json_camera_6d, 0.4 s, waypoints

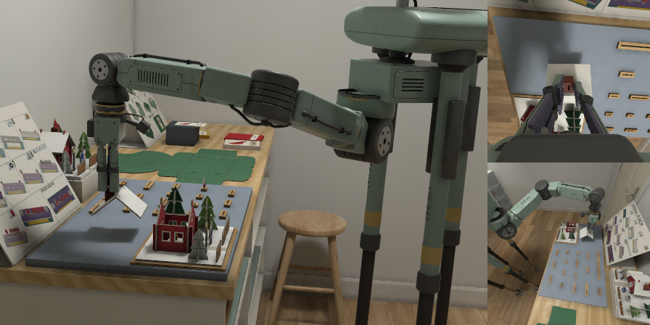R -292 42 1485, -5 97 22, 2 -22 98, 18. Base. Camera 516, 5 -97 -22
{"arm": {"position": [-0.292, 0.042, 1.485], "rotation": [-0.998, -0.056, 0.006, 0.018, -0.219, 0.975], "gripper": 0.018}, "base": [0.000, 0.000, 0.000]}

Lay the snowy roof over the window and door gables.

{"arm": {"position": [-0.249, -0.016, 1.453], "rotation": [-0.907, -0.140, 0.396, 0.417, -0.180, 0.891], "gripper": 0.013}, "base": [0.000, 0.000, 0.000]}
